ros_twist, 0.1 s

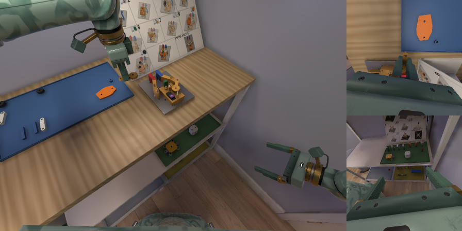R 381 -344 697, 55 65 -52, 77 -64 2, 110. L 577 172 915, 0 0 -100, 90 43 0, 12. Base. Camera 195 1 1234, 57 1 -82, 2 -100 0

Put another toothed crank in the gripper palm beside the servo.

right_twist: {linear: {x: 0.000, y: 0.000, z: 0.000}, angular: {x: 0.00, y: 0.00, z: 0.00}}
right_gripper: {position: 0.110}
left_twist: {linear: {x: -0.047, y: -0.194, z: 0.017}, angular: {x: 0.00, y: -0.01, z: -0.92}}
left_gripper: {position: 0.000}
cmd_vel: {linear: {x: 0.000, y: 0.000}, angular: {z: 0.00}}
